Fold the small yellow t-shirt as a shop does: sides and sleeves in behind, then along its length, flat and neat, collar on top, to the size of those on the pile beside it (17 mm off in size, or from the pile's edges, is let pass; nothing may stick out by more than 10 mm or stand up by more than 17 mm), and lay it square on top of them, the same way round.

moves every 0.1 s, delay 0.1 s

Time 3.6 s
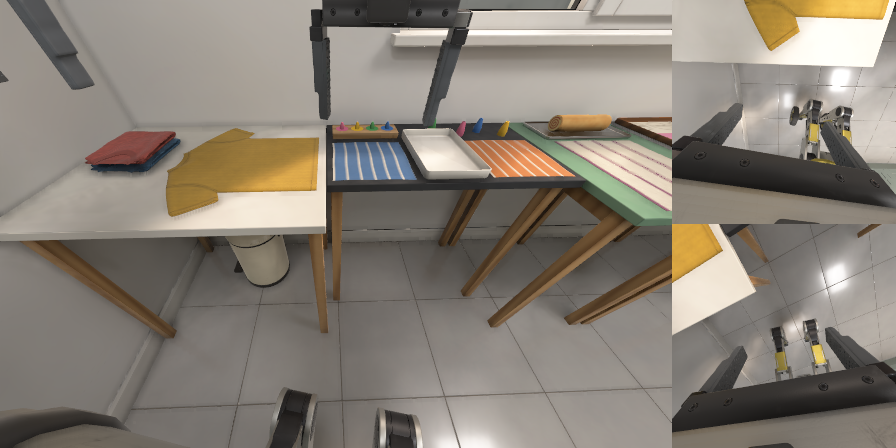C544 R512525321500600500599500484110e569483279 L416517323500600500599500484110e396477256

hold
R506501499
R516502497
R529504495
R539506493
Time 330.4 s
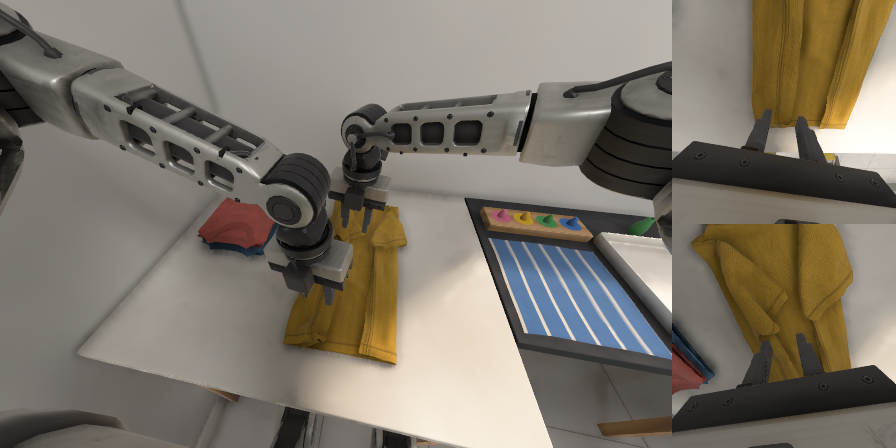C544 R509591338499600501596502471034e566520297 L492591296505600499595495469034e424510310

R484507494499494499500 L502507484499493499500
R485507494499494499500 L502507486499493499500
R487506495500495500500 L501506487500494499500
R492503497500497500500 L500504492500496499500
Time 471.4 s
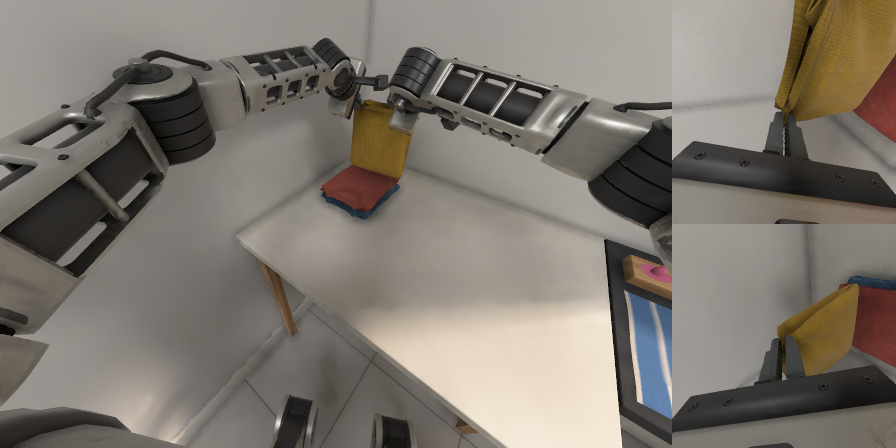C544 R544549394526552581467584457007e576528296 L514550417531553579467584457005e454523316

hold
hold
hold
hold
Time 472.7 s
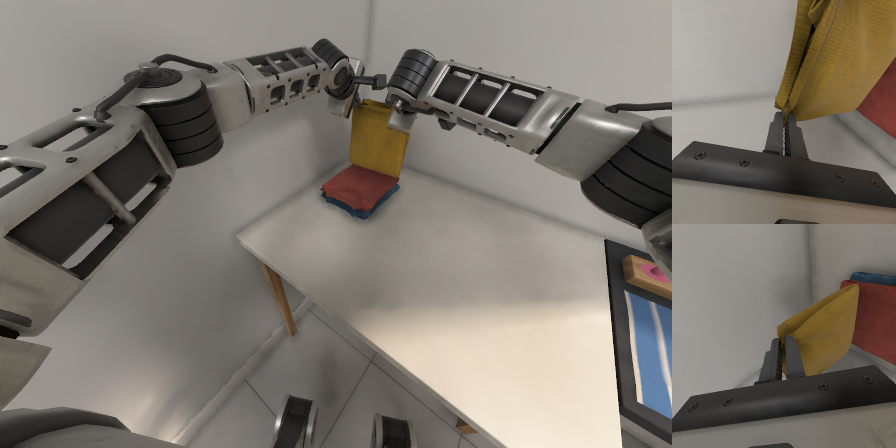C544 R543549395526551582467584458007e576528296 L513549418531553579467584457005e455523316

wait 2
L500500500
R501500498 L501500498 B502500501
R501500494 L501500495e493495500 B505500502
R501500491 L501500492e489492500 B508500503
R500500489500501500500 L501500489500501500500 B511500504
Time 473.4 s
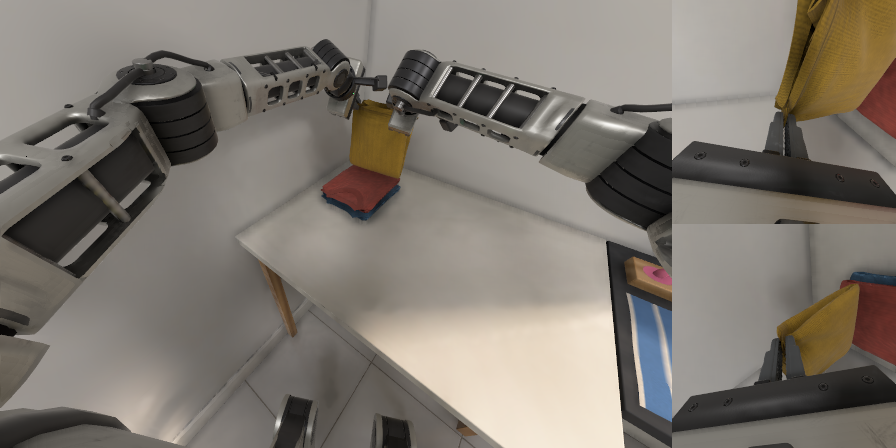C544 R543549393526551582467584458007e578528295 L514549416531552579467584457005e452522316

R501500487 L501500487 B513500505
R501500486 L502500487 B514500506
R502500486499501500500 L503500487500501500500 B513500506
R503500487 L504500488 B512500505
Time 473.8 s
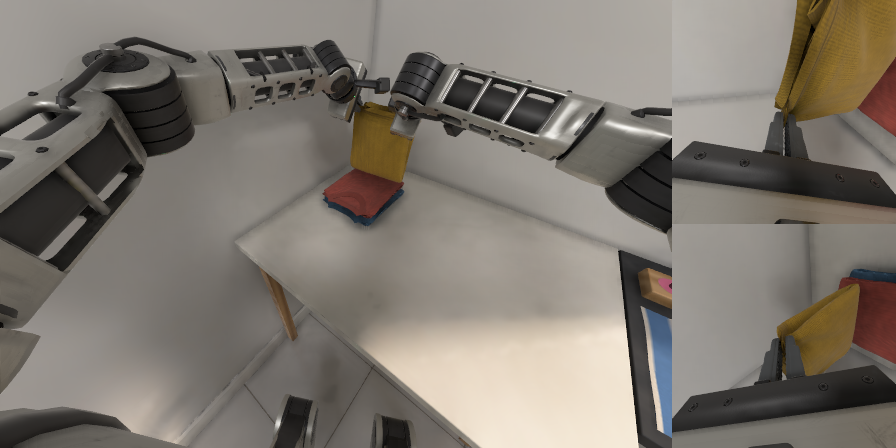C544 R544549387527552581466584458007e582528294 L515549410532553579467584457005e446519316

R504500489500501500500 L504500491500501500500 B510500504
R505500492 L505500494 B507500502
R504500496 L504500497501501500500
R503499498500501500500 L504499498
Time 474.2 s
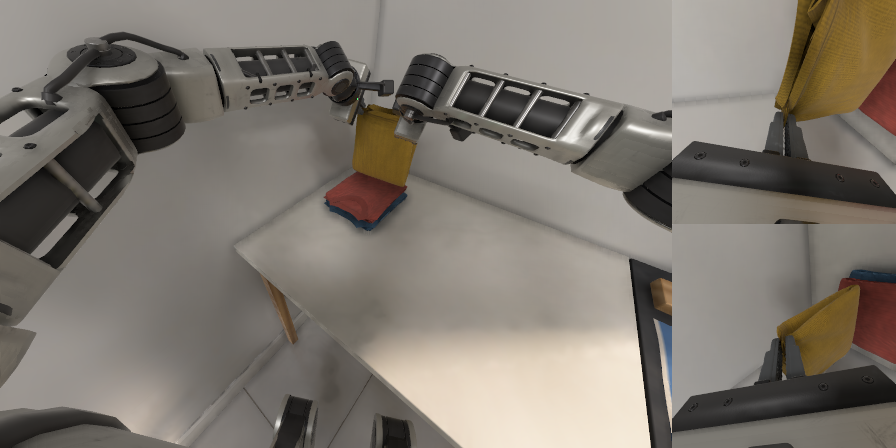C544 R546549384527552581466584458007e585528292 L516550408533553578466584458005e445519315

R502499499
L502500500
R501500500
hold
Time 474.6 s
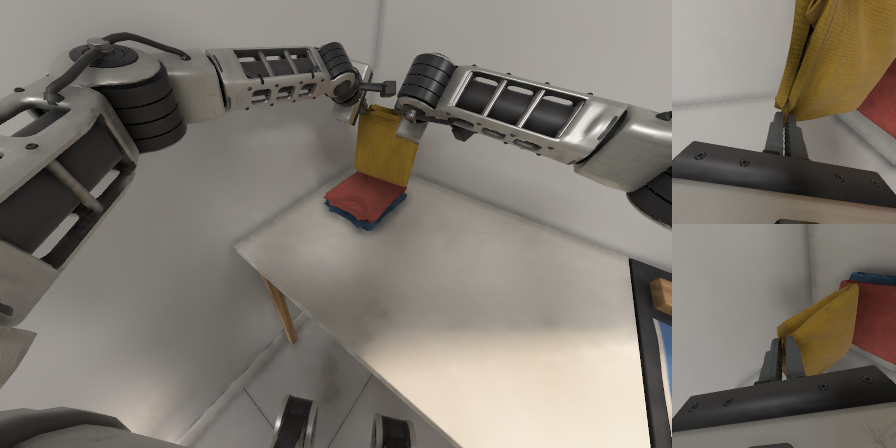C544 R546549384528552581465584458007e585528292 L517550407533552578466584458005e446519316

hold
hold
hold
hold
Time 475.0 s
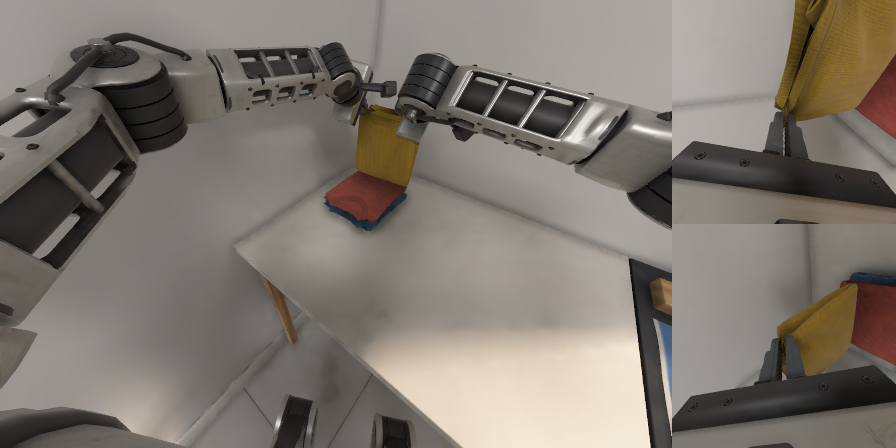C544 R546549384528552581465584458007e585528292 L517550407533552578466584458005e446519316

R501500502501500499500 L501500503501500499500
R502500505502500498500 L503500506502500499500
R503500507503500498500 L504500508503500498500
R504500508504500498500 L505500509503500498500
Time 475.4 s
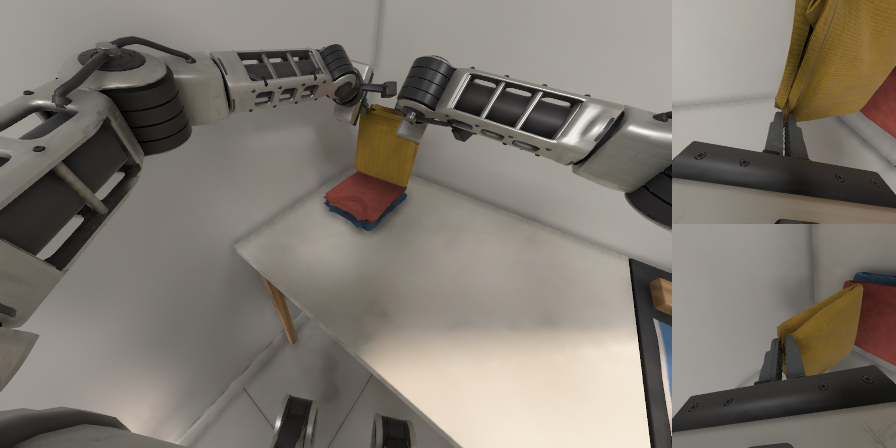C544 R547549386529549582467586460007e585529292 L518550409534550580467586460005e447520316

R505500509504500497500 L505500509504500497500
R505500509503500497500 L505500510504500497500
R505500509503500497500 L505500511504500497500
R505501509504500497500 L506501511504500497500
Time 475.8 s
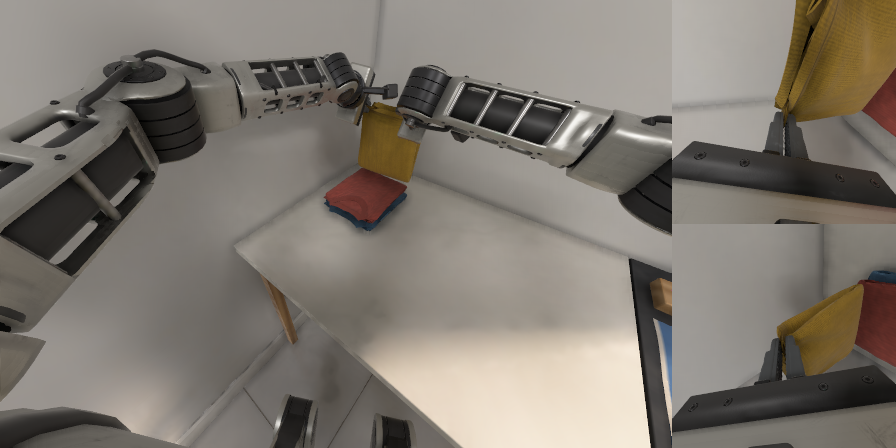C544 R549549390531544584470589464007e584529293 L520550414536545582470589465005e451523316

R505501509504501497500 L507501510504501497500
R505501509504501497500 L506501511504501497500
R505502509504501498500 L506502511503501497500
R506505509503501498500e496494501 L506504511503500497500
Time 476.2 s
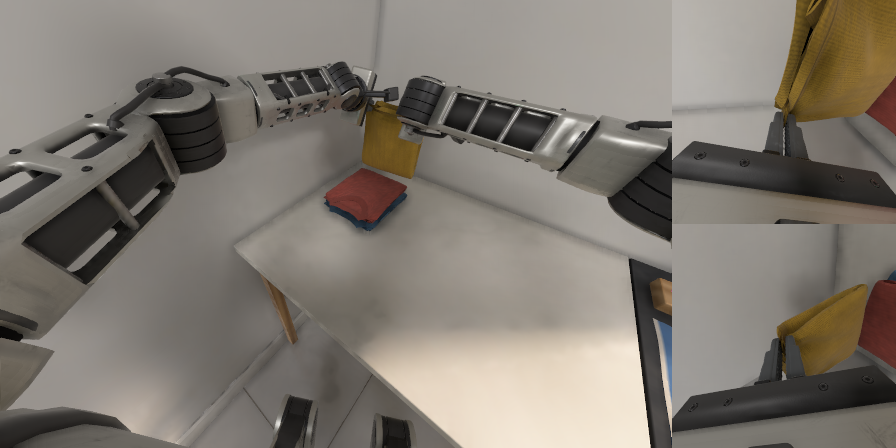C544 R551550393534538586473592470007e582531293 L523551418539539583474592470005e457526316

R505506508503500497500 L506506509503500498500
R504506507e497496501 L505507507503500498500
R503508504501501499500e496496501 L503508504
R501507501e498496500 L500508502
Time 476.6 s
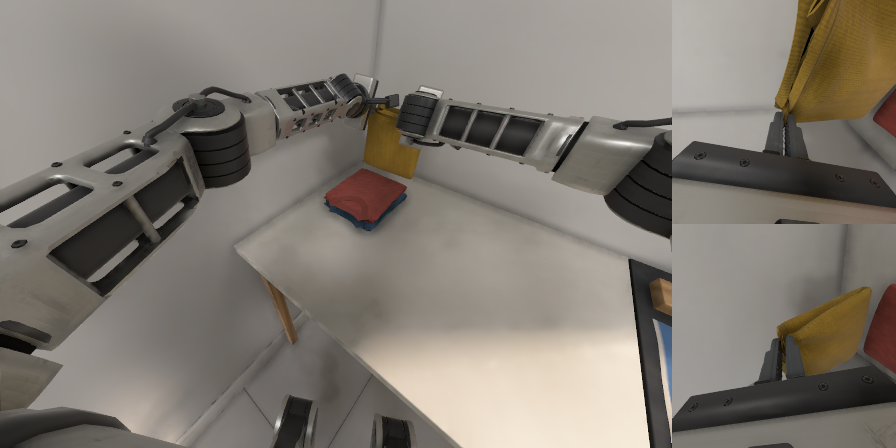C544 R553553396535535587476593473007e581528294 L525553421540535585476593473005e463530314

R499507499e499498500 L499507501
R500506500e499497500 L500506500
R500505500
hold
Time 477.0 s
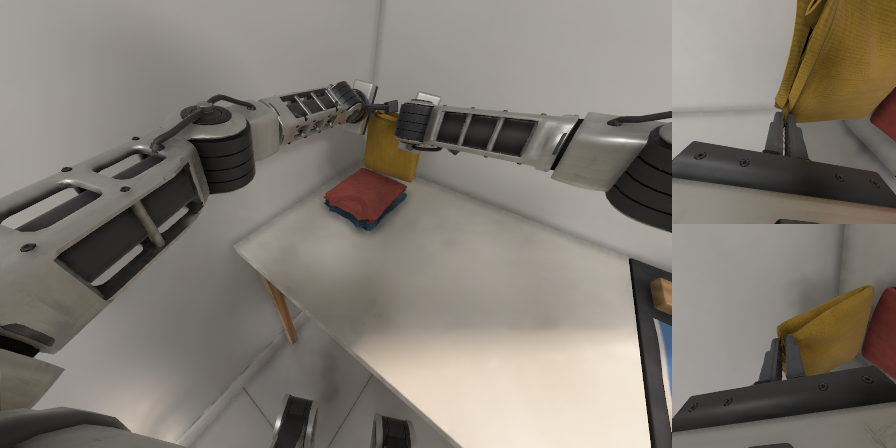C544 R553556396536534587476593473007e580527294 L525556421540535585476593473005e464532314

hold
hold
hold
hold
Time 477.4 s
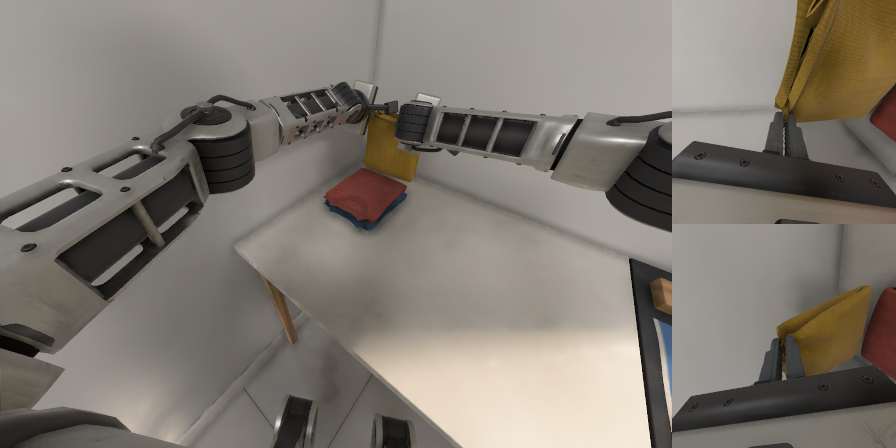C544 R553556396536535587476593473007e580527294 L525556421540535585476593473005e464532314

hold
hold
hold
hold
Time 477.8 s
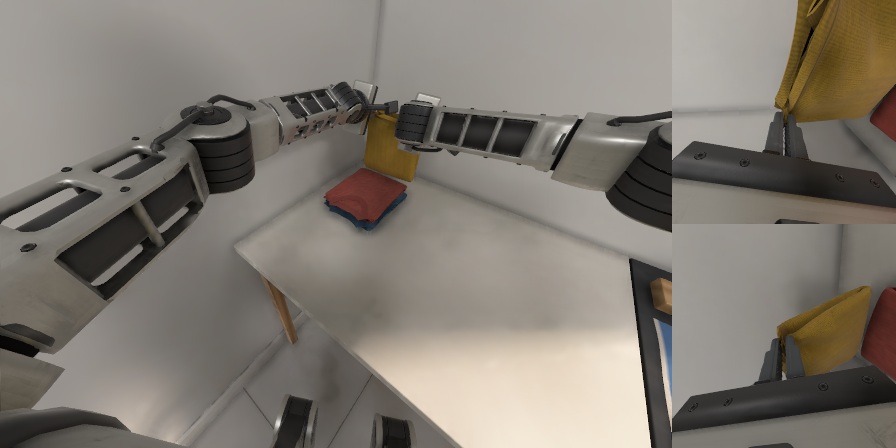C544 R553556396536535587476593473007e580527294 L525556421540535585476593473005e464532314

hold
R499501499 L498502499
R498503497e501497499 L497504497500501500500
R497505496499500501500e499493500 L496505496499501501500
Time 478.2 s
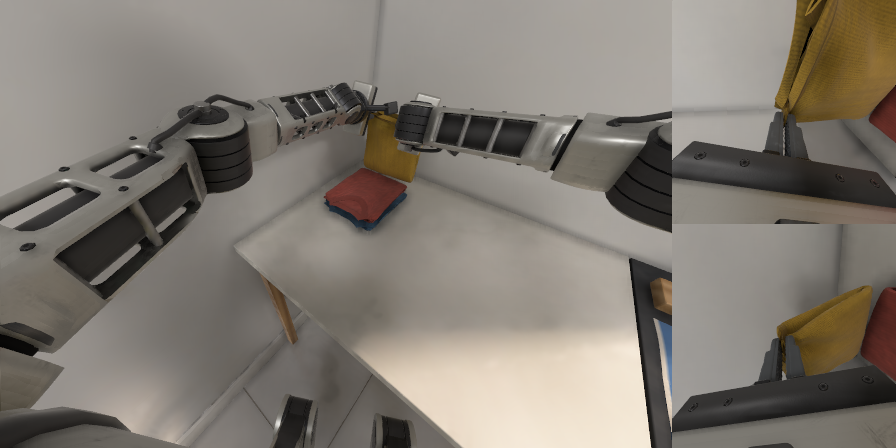C544 R553557396535535587476593473007e580527294 L525557420541535584476593473005e461532315

R496504495e500493499 L496505496
R495504494498500502500 L496504495498500502500
R495503494497500502500 L495503494498499502500
R495502493497500503500 L495502493497499503500
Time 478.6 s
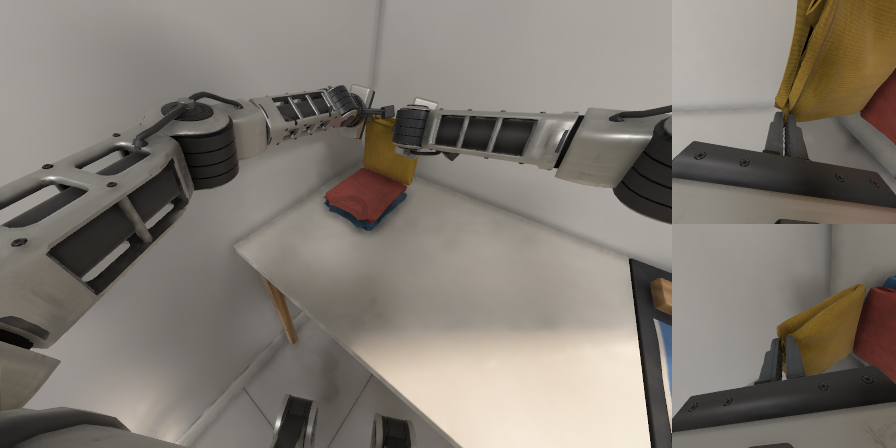C544 R551558394534538586473592470007e580525294 L523559418540538583474592470005e457531316

R494501492496499504500 L494502493496500504500
R494501492495499504500 L493501492495500504500
R493502492495499504500 L493501491495499504500
R493502492495500505500 L493502491494499505500
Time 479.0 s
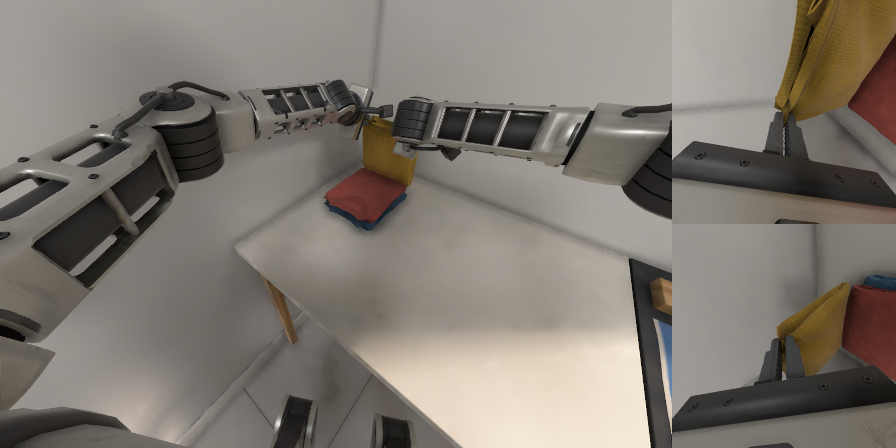C544 R548559390531546583469588464007e582524294 L520559415536546581469588464005e453528316

R494502491494500505500 L493502491494500505500
R494502491494500505500 L493502491495500505500
R494503492495500505500 L493503491495500505500
R494503492495500504500 L494504492495500504500
